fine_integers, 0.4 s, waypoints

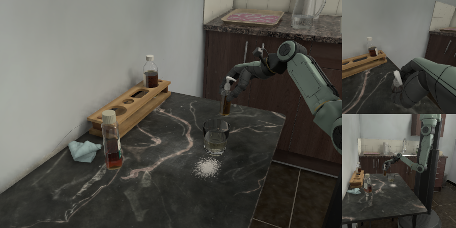R 104 -495 84, 57 -14 -81, -24 -97 -1, 30, tips 19 29 149, 31 76 150, 8 79 150, -13 50 71. Base. Camera 744 317 548, -40 -79 -47, -89 45 0
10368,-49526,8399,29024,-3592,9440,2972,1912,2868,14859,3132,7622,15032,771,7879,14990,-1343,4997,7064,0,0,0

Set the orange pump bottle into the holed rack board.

14251,-51268,11891,29016,-3580,9436,1504,2062,4409,14542,3000,6736,14793,736,7172,14757,-1342,5086,6825,20,0,-3
